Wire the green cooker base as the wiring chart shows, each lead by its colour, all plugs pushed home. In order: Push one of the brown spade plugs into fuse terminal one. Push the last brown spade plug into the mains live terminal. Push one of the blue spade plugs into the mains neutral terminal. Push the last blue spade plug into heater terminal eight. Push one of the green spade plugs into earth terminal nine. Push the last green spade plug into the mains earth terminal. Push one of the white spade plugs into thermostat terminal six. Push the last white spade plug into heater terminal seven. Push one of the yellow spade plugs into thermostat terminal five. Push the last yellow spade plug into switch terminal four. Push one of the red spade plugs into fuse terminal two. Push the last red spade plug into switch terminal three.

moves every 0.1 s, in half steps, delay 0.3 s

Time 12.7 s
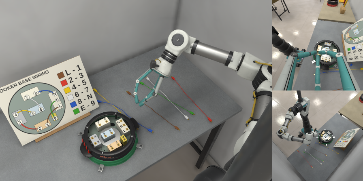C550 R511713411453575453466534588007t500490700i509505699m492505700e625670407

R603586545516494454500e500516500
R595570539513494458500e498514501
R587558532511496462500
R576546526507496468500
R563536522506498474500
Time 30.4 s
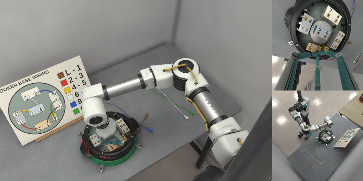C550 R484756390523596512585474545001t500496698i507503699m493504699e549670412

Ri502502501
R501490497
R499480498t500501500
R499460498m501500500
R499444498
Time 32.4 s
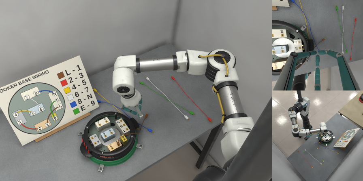C550 R508747424520596519598480496008t500489699i509505699m491505700e579664417

R529602539506516503500
R523582528506512503500
R515556519504510503500
R507528508
R504512503
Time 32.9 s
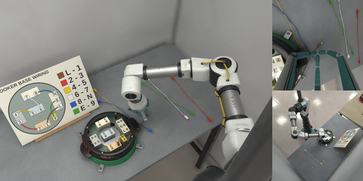C550 R515768434521595522597483481008t500489699i509505699m491505700e585673418

hold
hold
hold
hold
R501510502
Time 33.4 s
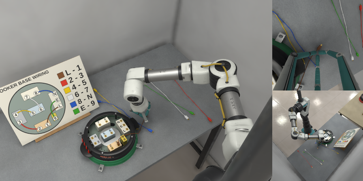C550 R516773437521595522596484477008t500489699i509505699m491505700e586676418

R503524505
R504532507
R504530507
R502520503
R501512502
R505504504
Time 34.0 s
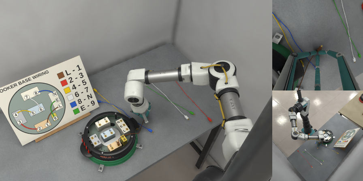C550 R517777438521595522596484477008t500489699i509505699m491505700e586678418

R509504509502498499500i500500501
R515504515500486500500
R520504519500472500500
R527504533500474500500i505501503
R536504544t500501500i506502503
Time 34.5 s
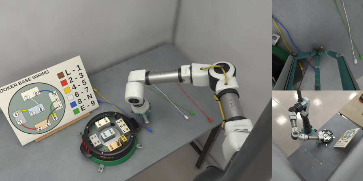C550 R518779439521595523596484478006t500489699i506504698m491505700e586679418

R535504547t500502500e530496497
R531504540500498500500i506502503
R523504528t500503499i506502503
R514506517502500499500t500504499i506502503
R508506507509500492500
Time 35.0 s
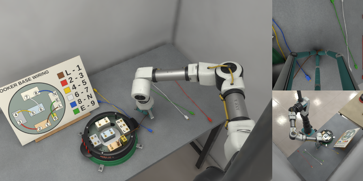C550 R522779446517595525598485491008t500488700i507505698m491505700e592678417

R504506500520500487500
R501506497526500481500i503500502
R500504496529500479500i502500501
R500502496531500478500t500502500i500499500
R500500496531500478500t500501500i497499498m499500500
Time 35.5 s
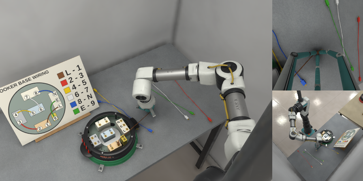C550 R524779449521593531598482490009t500490699i511507701m491505700e592677417

R499496494532500480500i496499498
R497494495532500480500t500499500
R498484497536500478500
R500474500536500475500
R500466500538500474500t500499501m501500500
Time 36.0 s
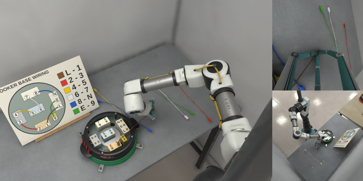C550 R525779450534580550594470485007t500492699i510505700m491505700e580677418

R500462500538500474500
R500462500535500476500t500499500
R500462500532500480500
R502460499529500482500
R502460499525500484500
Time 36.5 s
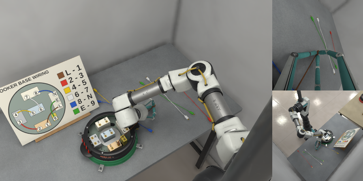C550 R526772451546558568588459476008t500490700i509505700m491505700e566678417

R502460499522500486500
R500462500518500488500
R499472498513500490500
hold
R497494495
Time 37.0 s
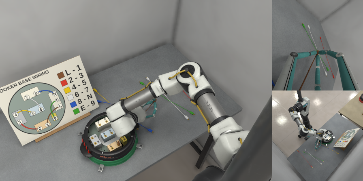C550 R527763452551539577583454468008t500490699i509505700m491505700e556677414

hold
R500498496
Rt500502500i498499500m502499500
Rt500504499i495497498m505497498
Rt500506498i492495497m508495497
Ri495497498m506496498
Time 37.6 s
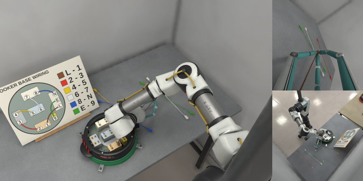C550 R527760452552534578581453466008t500490699i509505700m491505700e554677414

Ri497498499
Rm505496498
Rt500503499m504496498
hold
hold
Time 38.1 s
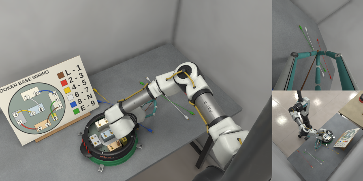C550 R527760452552534578581453466001t500492699i504502698m494505699e554677414

R496488493493496504500
R491478489486490508500
R486458483469478515500
R478444478456468520500
R474434473446460523500
R470432471444454522500t500504499i497499499m505496498
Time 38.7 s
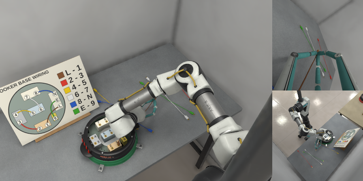C550 R526759452550537578583453469001t500492699i504502698m494505699e556675414

R469438474444448515500t500505499i496498499m506495498
R468448476445442508500
R469458481445438501500m506495497e612468488
R466464485448434497500i497498499m506495498e598480487
R464466486450432496500t500503499i498499499m504496498
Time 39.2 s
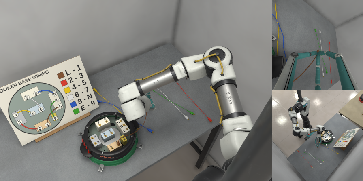C550 R519750447522569569592461509001t500492699i504502698m494505699e580659416

R465468487451432495500i499500500
R466470485451432495500t500502499i500500501m503497498
R465470483454432491500m502497499
R466474471458430487500t500502500
R468478459465428483500i500500499m502498499
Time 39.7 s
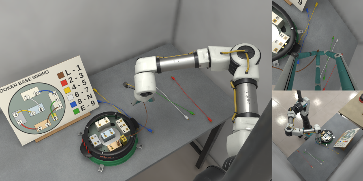C550 R511744442498590543574473561001t500492699i504502698m494505700e598654414

R467482445471426477500t500502500
R468484435476424474500
R468486431480424472500e423494506
R469486428482424471500e420492504
R470488430482424471500e418490500
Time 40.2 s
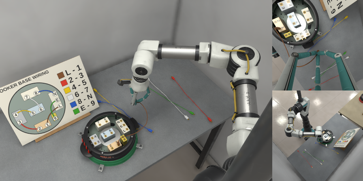C550 R504740434494599512533490594002t500492700i504503699m493505700e596656415

R471488432484424472500
R471494440493424474500
R472498447501422477500
R473504456507422480500
R477510463512426484500
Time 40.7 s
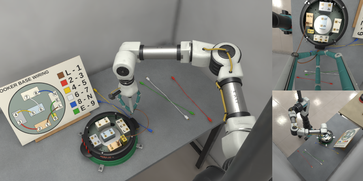C550 R499738419511599500478503598002t500492700i505503698m493505700e579655416

R480520472512438489500
R486532478511452491500
R492546486506470494500
R496554493
R500548496
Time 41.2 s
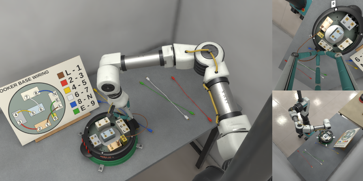C550 R494739411522597513432506573002t500492700i505503698m493505700e565653414

R501536497e497512502
Re496506500
hold
hold
hold
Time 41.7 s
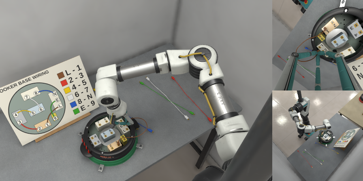C550 R494749410523596518423506564002t500492700i505503698m493505700e561656414

hold
R495504498495504491500
R493512499491508484500
R493518499493508483500
R495518498
R498512497
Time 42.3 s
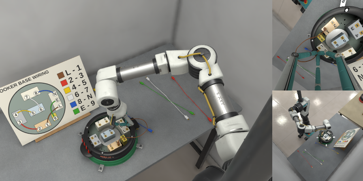C550 R493750410523596518423506564002t500492700i505503698m493505700e561656414

hold
hold
hold
hold
hold
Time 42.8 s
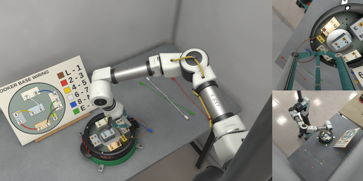C550 R493753410531594513426515566002t500492700i505503698m493505700e555660413

hold
R499500498
R499504498
hold
R500504496498498501500
R501502497497492502500
R503502496494486506500
R503502498493482508500
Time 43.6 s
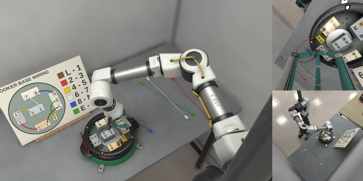C550 R493754410531594514426514566002t500492700i505503698m493505700e555660413

R505502497491480509500
R503504498
R501506497
hold
hold
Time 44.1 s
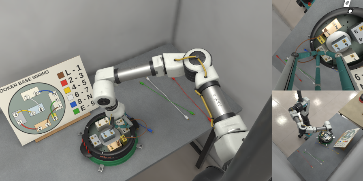C550 R493754410526596513420514559002t500492700i505503698m493505699e559660414

hold
hold
hold
R503506498
hold
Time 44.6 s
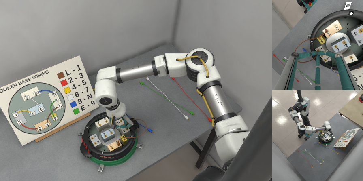C550 R493755410524596512418513556002t500492700i505503698m493505699e560661414

R503508498
R503510498
R503512496
R503514496i500500501m503498500
R501516497i499500500m504497500
R501516497t500503499i499499500
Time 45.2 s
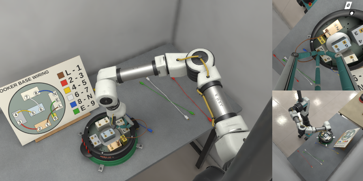C550 R493755410524596512418513556002t500492700i505503698m493505699e560661414

R501518497
R503518496t500502499m504498500
R503516496
R503514496
Rt500503499m505498499
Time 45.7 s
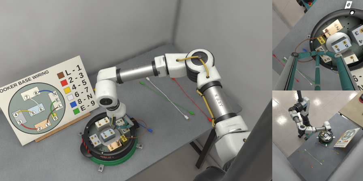C550 R493755411524596512418513556002t500492699i504503699m492504699e560661414

Rt500505499i496498499m507497499
R503508498t500507498i495498498m509496498
R503506498
R503504498i496498498
Rt500505499i497498499m507496499
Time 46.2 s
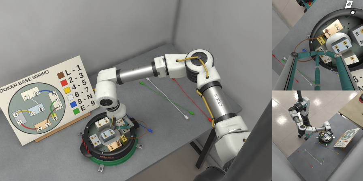C550 R493756410524596512418513556001t500491699i504502699m492504699e560662414

hold
R501506497t500504499i498499499m506497499
Rt500503499i499499500m505497499
Rm504497499
R501504497t500502499i500501500m504498499
R501500497
R502498499t500501500i501501500m503499500
Rt500498500i504502500m499501500
Rt500494500i508504500m495503500
Rt500493500i508505501m493503500
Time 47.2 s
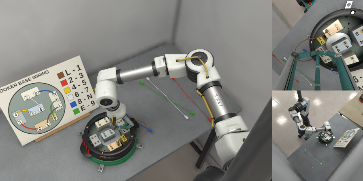C550 R493756410524596512418513556002t500491699i504503699m492504699e560662414

hold
R500498496t500498500
R500492496i501500500
R500484496
R500468496
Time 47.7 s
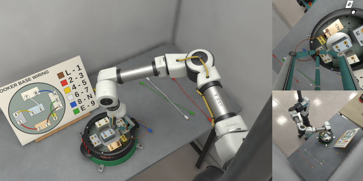C550 R493756411524596512418514556018t500484700i513508700m487507700e561662415

R501452497
R502438499498502501500
R506428503497506502500
R515434510492518502500t500505500i495497500m505498500
R528448521487532501500
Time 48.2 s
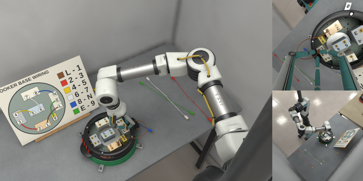C550 R494752410524596512418513556019t500484700i514508700m486508700e561660414

R541464532479548503500t500501500i499499500m501500500e556508510
R554476543471560502500t500509497i489494496m511494496e573516512
R563484547468568504500t500502500i499500500m501499500
R566488548468570504500
R565494546468570504500
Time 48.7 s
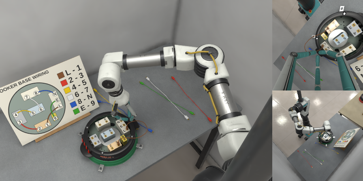C550 R497741413524597502427517567010t500488700i510505700m490506700e568656415

R566500544466572505500
R564512540466574505500
R559532531466576505500
R550548525466574505500
R544560517466570505500e578558488
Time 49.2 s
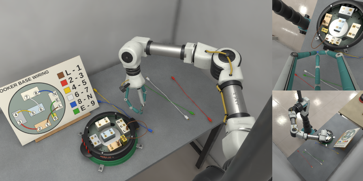C550 R510739421513594469466533588007t500490700i508505700m491505699e586663417

R539566513468568504500e575558486
R537572509468568504500e576558480
R531574503472562504500
R520572495477552504500
R504570486483540503500
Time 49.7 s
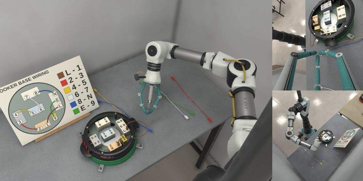C550 R519747425487584447510554583007t500490700i508505700m491505699e603674415

R491572480488530502500
R483570478489522501500
R483566478492518502500
R484556479494516501500
R488544484497512502500
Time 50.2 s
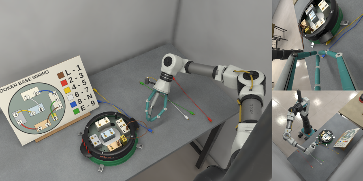C550 R521762424465574442536567565007t500490700i508505700m491505699e614685412

R489534485498508501500
R489528488
R488526491
R493524495
R495520496
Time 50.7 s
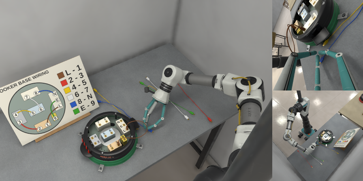C550 R518774421458571443542571557007t500490700i508505700m491505699e615691410

R499512498
R505506502
R517502506
R527500512m500503501e508496498
R534500515m499505501
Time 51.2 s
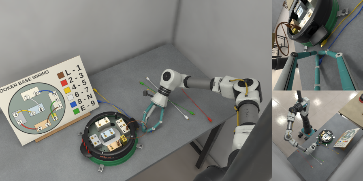C550 R516779420458571443542571557006t500490700i508505700m491503699e613694410

R537500516m498507501
R537500516m498507501
R538500515m497508502
R539500517m496509503
R530500513m496510503
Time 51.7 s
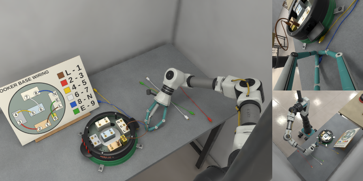C550 R521779423458571443542571557005t500490700i508505700m493501698e615693410

R516498505m496511503
R503492498m495512503
R500480496m495512503
R501468497m494512503
R501456497
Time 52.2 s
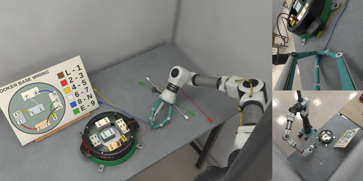C550 R527779426458571443542571557005t500490700i508505700m493501698e618693409

R498456497m499501500
R498470497m502494499
Rm503492498
hold
Rm502497499
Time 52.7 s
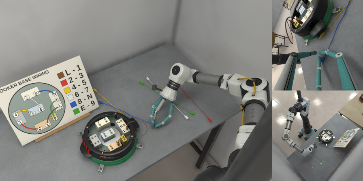C550 R527773426458571443542571557012t500490700i508505700m488513701e619690409

hold
hold
R497496499502492499500
R496496500504480500500
R493498504509460500500e439496523
R490500506512444500500e412494531
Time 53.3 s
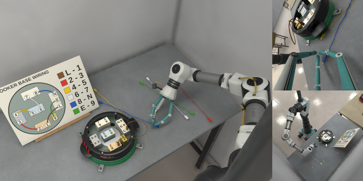C550 R527772426458571443542571557007t500490700i508505700m491505699e620690409

R486498508516430500500
R483496507518422499500
R484496504518418499500
R486496503518418499500
R486498503518418499500
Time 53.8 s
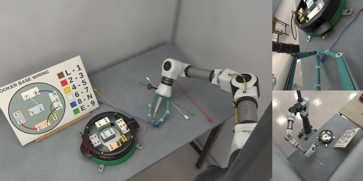C550 R527772427474574438523567570007t500490700i508505700m491505699e607689413

R486498503518418499500
R487498501518420499500
R487498501518426499500e436470504
R493498499515440498500
R493496499512456500500
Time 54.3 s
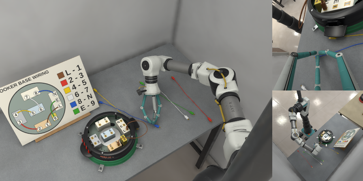C550 R526773428510582443478557579007t500490700i508505700m491505699e587686417

hold
R499498498503488501500
hold
hold
hold
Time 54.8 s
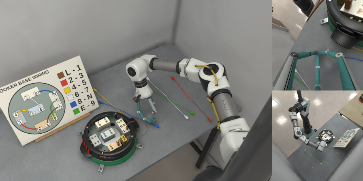C550 R526773430530587460448550569007t500490700i508505700m491505699e578680418

R502512492
R506524490
R508532489
R509528491
R505520493
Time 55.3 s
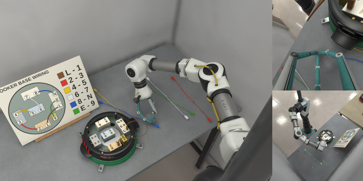C550 R526774430531587461446550568007t500490700i508505700m491505699e578680418

R504512495
R509506492
R516502488
R521502484500512500500i501501500
R522500481500526500500m499501501
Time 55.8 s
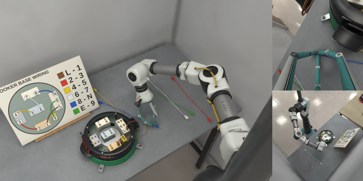C550 R527779429530587460446550568007t500490700i508505699m491505699e578683417

R519500480499538498500m498501501
R516500480499544498500
R514500481499544498500i501502501
R511500475500544500500m498502501
R517500449500540500500i502502501e569498491
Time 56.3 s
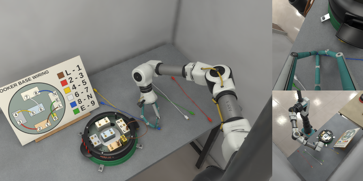C550 R530779426525587457457550575006t500490700i508504699m492504699e585683417

R522500417500532500500m498502501
R527500393500520500500
R527500384
R526502387i502502502m497502502
R522502396
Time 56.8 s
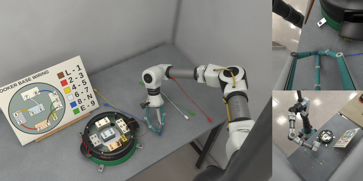C550 R533779417512587452479550584006t500490700i508505699m492505699e598683416

R517502420497488499500e522498494
R512502443497476499500
R505502463499466498500m498503501
R504502470499462498500
R507502471500460500500i503502501
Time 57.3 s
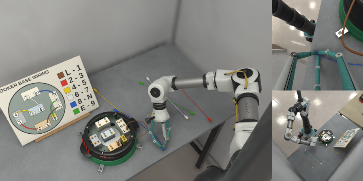C550 R537779397512587452478549584007t500490700i508505700m491505700e609683413

R510502469500460500500
R512502473500470500500
R513502474
R512502477i502502501
R514504476
